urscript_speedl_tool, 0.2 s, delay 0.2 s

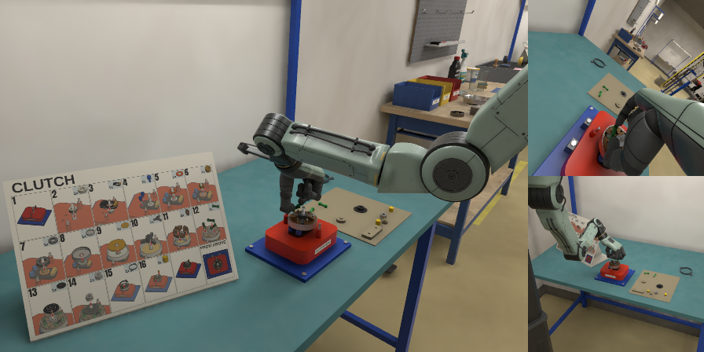R 97 472 905, 2 100 2, 65 -3 76, 14, tips 22 32 129, 24 78 131, 8 53 76, -13 52 68. Base. Camera 587, 1 39 92, 100 -3 0

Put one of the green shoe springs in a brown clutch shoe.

speedl(in_tool([0.000, 0.000, 0.000, 0.00, 0.00, 0.00]), a=5)
rq_move(255)
set_thumb([0.000, 0.000, 0.000])
set_index([0.000, 0.000, 0.000])
set_middle([0.000, 0.000, 0.000])
set_ring([0.000, 0.000, 0.000])
set_base([0.000, 0.000, 0.00])
